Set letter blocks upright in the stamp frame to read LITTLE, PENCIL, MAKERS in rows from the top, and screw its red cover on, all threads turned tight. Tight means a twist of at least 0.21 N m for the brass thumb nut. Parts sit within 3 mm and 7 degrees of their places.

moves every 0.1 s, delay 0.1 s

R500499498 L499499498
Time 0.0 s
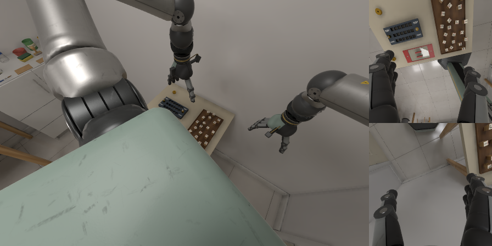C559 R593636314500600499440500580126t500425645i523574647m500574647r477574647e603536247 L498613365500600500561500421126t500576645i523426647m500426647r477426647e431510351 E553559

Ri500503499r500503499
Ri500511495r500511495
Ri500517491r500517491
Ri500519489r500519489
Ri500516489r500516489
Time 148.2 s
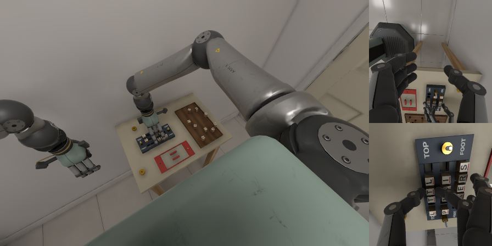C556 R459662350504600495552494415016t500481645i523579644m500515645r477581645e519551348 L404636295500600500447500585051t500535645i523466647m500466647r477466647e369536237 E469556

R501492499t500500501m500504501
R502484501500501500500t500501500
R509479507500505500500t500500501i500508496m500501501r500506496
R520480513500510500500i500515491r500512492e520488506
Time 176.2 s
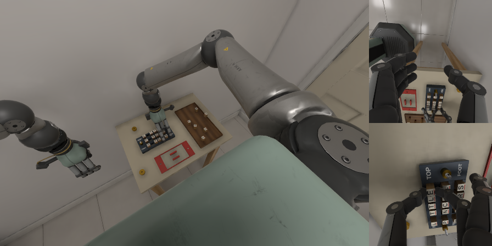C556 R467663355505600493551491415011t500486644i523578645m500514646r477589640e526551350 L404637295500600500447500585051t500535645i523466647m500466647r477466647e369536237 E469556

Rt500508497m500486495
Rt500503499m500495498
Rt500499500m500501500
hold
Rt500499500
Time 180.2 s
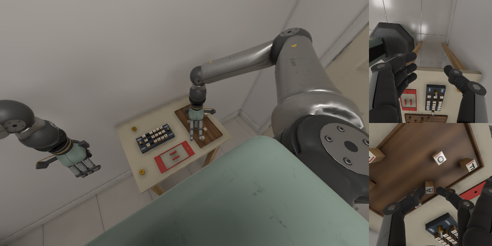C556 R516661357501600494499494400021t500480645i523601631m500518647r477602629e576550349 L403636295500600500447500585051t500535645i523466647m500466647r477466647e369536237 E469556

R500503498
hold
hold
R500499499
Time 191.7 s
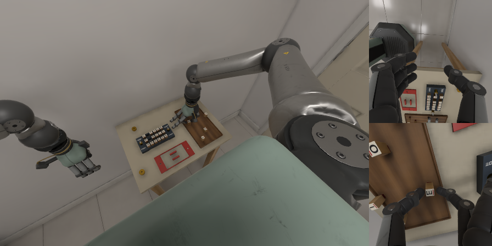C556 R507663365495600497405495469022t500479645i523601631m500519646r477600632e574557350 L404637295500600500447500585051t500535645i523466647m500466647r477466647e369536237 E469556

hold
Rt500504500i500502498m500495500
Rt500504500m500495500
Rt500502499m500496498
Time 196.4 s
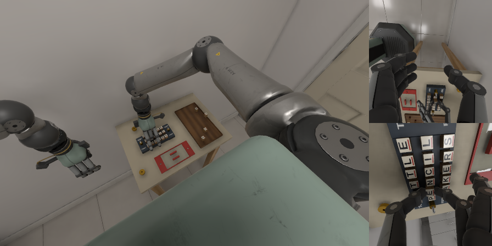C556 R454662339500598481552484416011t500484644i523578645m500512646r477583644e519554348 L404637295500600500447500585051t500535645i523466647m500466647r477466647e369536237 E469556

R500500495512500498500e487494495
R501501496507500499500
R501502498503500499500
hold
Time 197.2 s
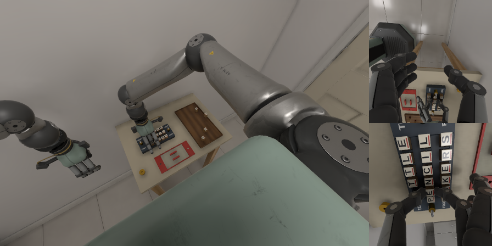C555 R454663338504600496551495414011t500484644i523578645m500512646r477583644e514552346 L404637295500600500447500585051t500535645i523466647m500466647r477466647e369536237 E469556

Rt500499500m500501500r500499500
Rr500499501
Rt500499500
Rm500501500
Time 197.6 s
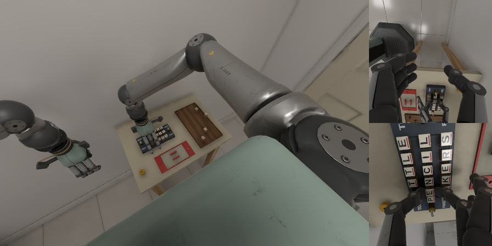C555 R454663338503600496551495414014t500483644i523578645m500514646r477582644e514552346 L404637295500600500447500585051t500535645i523466647m500466647r477466647e369536237 E469556

Rt500497500i500506497m500504500r500504497
Rm500505500r500505497
Rm500505500r500503498
Rt500500499i500502499m500505501r500500501
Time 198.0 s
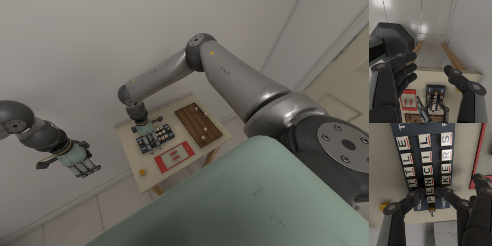C555 R454663338503600496551495414017t500480645i523583642m500515645r477587641e514552346 L404637295500600500447500585051t500535645i523466647m500466647r477466647e369536237 E469556

R501499499t500501500m500505501r500501500
R501492499m500505502
R503484500500501500500m500505501
R511479505500505500500i500504498m500502501r500503498
R522480511500511500500i500510494m500499500r500509494
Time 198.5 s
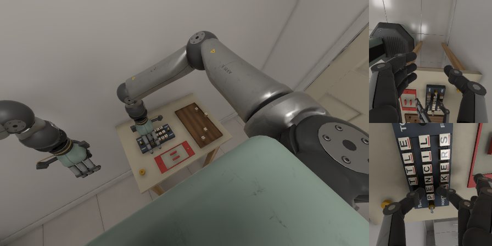C556 R454661337504600496551495414021t500481644i523584642m500519646r477587641e515550347 L404637295500600500447500585051t500535645i523466647m500466647r477466647e369536237 E469556

R537488519501520500500t500499500i500514491r500509493
R550495525501527501500i500513491r500508494
R556499527500530501500i500509493r500508493
R556500528500530500500i500505496e555501506
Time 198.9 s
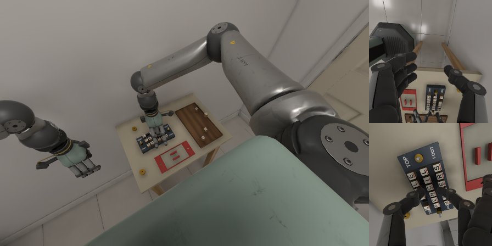C555 R469654345502600496525496403021t500480645i523597634m500519647r477596635e532548352 L404637295500600500447500585051t500535645i523466647m500466647r477466647e369536237 E469556

R555500528500530500500i500503497r500504496e554501502
R554499527501530500500e553500499
R555499527500530500500
R555499527500530500500
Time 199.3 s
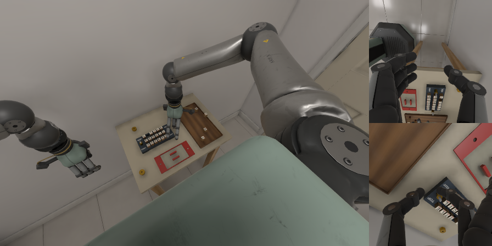C556 R489655356500600496485496401021t500480645i523601630m500519646r477601630e557548353 L404637295500600500447500585051t500535645i523466647m500466647r477466647e369536237 E469556

R555500527500530500500r500501500
R556500528499530500500
R554499527499529500500
R551500525500528500500e531499487
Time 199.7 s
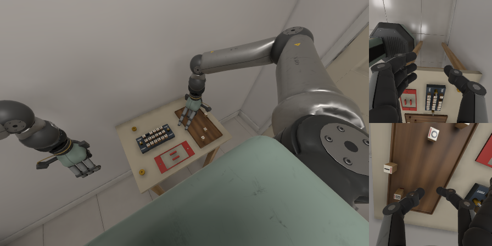C556 R513655368498600496442495418021t500480645i523602629m500519646r477603629e579549348 L404637295500600500447500585051t500535645i523466647m500466647r477466647e369536237 E469556

R538504519500521500500
R523508512500513500500
R511508504500507500500
R503505500
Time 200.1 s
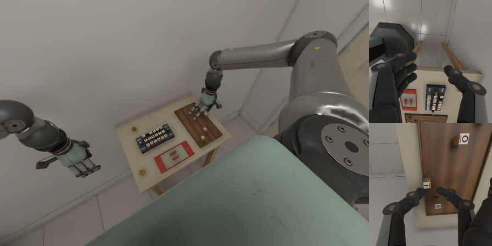C556 R533656379495600496416494446021t500480645i523602629m500519646r477603629e589550344 L403637295500600500447500585051t500535645i523466647m500466647r477466647e368536237 E469556

R499501499
hold
hold
hold
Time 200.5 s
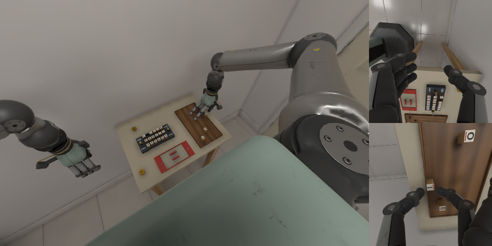C556 R534658379495600496415494448021t500480645i523602629m500519646r477603629e590551344 L403637295500600500447500585051t500535645i523466647m500466647r477466647e369536237 E469556

R500499499
R499499499
R499499498
R499499498
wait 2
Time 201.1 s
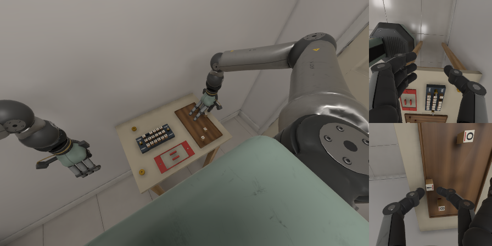C556 R533658379495600496415494448021t500480645i523602629m500519646r477603629e589551344 L403637295500600500447500585051t500535645i523466647m500466647r477466647e369536237 E469556

R500506499
R500512499
R500511499
R500506499
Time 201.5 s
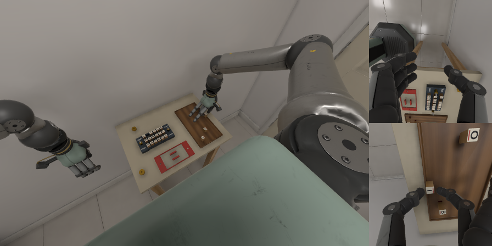C556 R533661379495600496415494448021t500480645i523602629m500519646r477603629e588552344 L403637295500600500447500585051t500535645i523466647m500466647r477466647e369536237 E469556

R500503498
hold
hold
hold
Rt500503500m500497500
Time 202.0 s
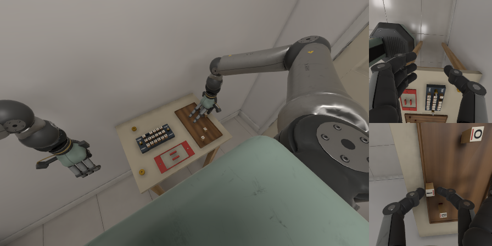C556 R533663379495600496415494448021t500480645i523602629m500519646r477603629e588553344 L403637295500600500447500585051t500535645i523466647m500466647r477466647e369536237 E469556

Rt500504500m500495500
hold
Rt500504500m500495500
Rt500504500m500495500
Rt500502499m500496498
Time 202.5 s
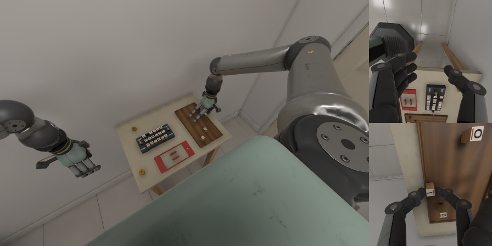C556 R533663379495600496415494448014t500483645i523602629m500515647r477603629e588553344 L403637295500600500447500585051t500535645i523466647m500466647r477466647e369536237 E469556

Rt500506497i500498502m500489495r500497503
Rt500511495i500495504m500482491r500494505
R500495499t500512495i500494505m500482492r500494505
R500488499i500494505r500494505
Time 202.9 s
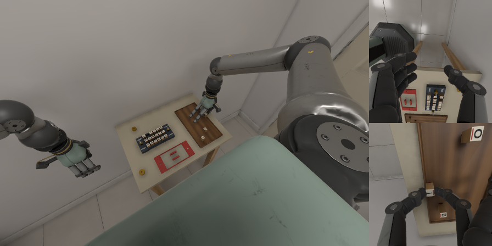C556 R533663379495600496415494448011t500484644i523599632m500513646r477599632e588553344 L403637295500600500447500585051t500535645i523466647m500466647r477466647e369536237 E469556

R500480499i500494505r500494505
R500475499i500493505r500494505
R495474497500497499500i500493504r500494504
R485479492499492499500i500493504
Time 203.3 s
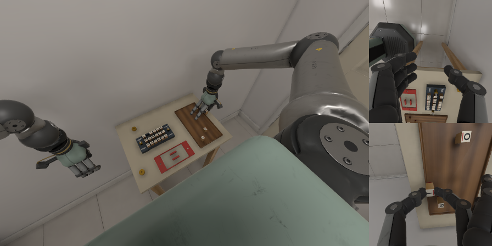C556 R533654379495600496415494447011t500484644i523592638m500513646r477592638e590550343 L403637295500600500447500585051t500535645i523466647m500466647r477466647e369536237 E469556

R469487487498484500500i500493504r500497502
R453494482497476501500i500493504r500496503e465494517
R445498478497471502500e456496517
R443499477497470502500i500494503r500499501e452497516
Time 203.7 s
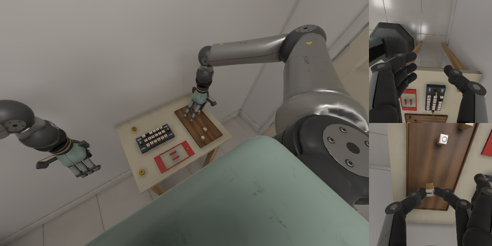C556 R521650374496600493429492430011t500484644i523584642m500513646r477588640e582547347 L403637295500600500447500585051t500535645i523466647m500466647r477466647e368536237 E469556

R443500476496470503500i500495503r500502499e450499514
R442499476497469504500e447499510
R444499476497470504500
R444500477497471504500
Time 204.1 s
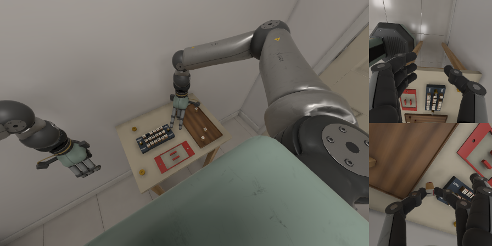C556 R493651363497599486475485404011t500484644i523578645m500513646r477588641e561547353 L404637295500600500447500585051t500535645i523466647m500466647r477466647e369537237 E469556

R445500477496471505500
R443499476496470506500
R444499477497470506500
R444499477497470506500e440499487
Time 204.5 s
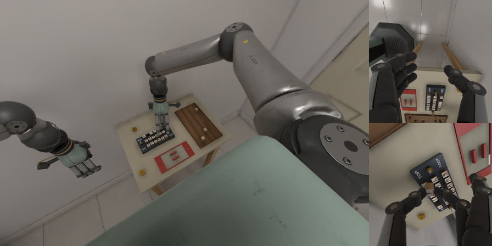C556 R472651354498598479514480403011t500484644i523578645m500513646r477589640e538548353 L404638295500600500447500585051t500535645i523466647m500466647r477466647e369537237 E469556

R452504480497475506500e448502485
R468511487498483505500
R485515493499491503500
R495515497
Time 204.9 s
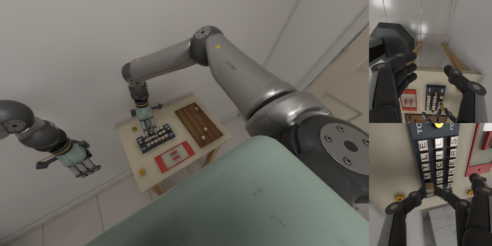C555 R451653346499597474551478417011t500484644i523578645m500513646r477589640e518548348 L404637295500600500447500585051t500535645i523466647m500466647r477466647e370536237 E469556

R501512499
R502508500
R501504500
R501501499
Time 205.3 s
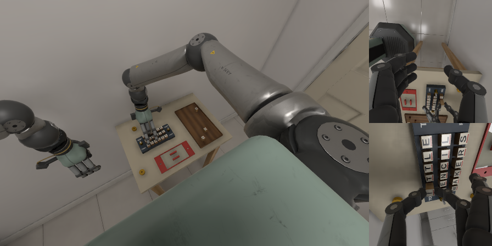C556 R450658346498597474552479417011t500484644i523578645m500513646r477589640e515552346 L404637295500600500447500585051t500535645i523466647m500466647r477466647e369536237 E469556

hold
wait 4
R502499499
hold
hold
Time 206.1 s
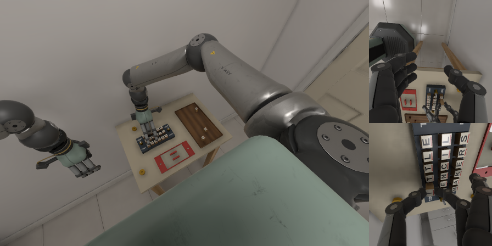C556 R450658346498597474552479417011t500484644i523578645m500513646r477589640e515552347 L404637295500600500447500585051t500535645i523466647m500466647r477466647e369536237 E469556

hold
R501504499
R501507498501501500500
R501507497
R501503498
